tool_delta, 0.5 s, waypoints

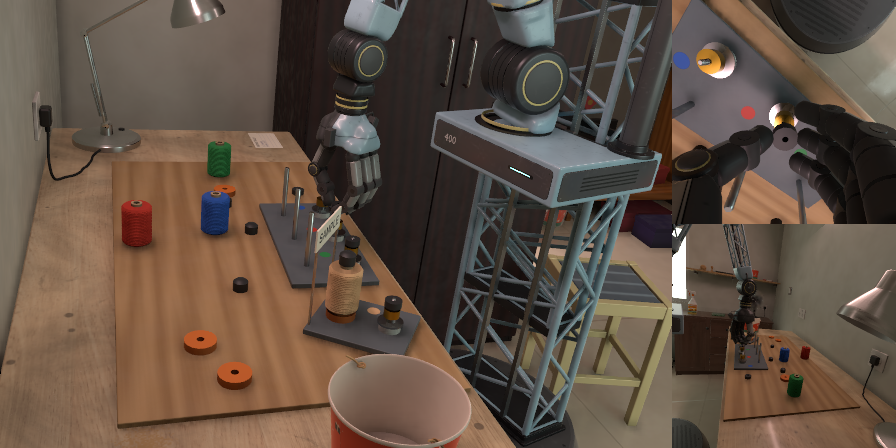R 62 519 1271, -1 100 0, 81 1 -58, 23, tips 0 -23 175, 30 19 177, 0 23 179, -30 17 177. Camera 623, 4 41 91, 99 -11 0

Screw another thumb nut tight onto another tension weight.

R501499511500500500485t500505498i500500500m500492498r500500499
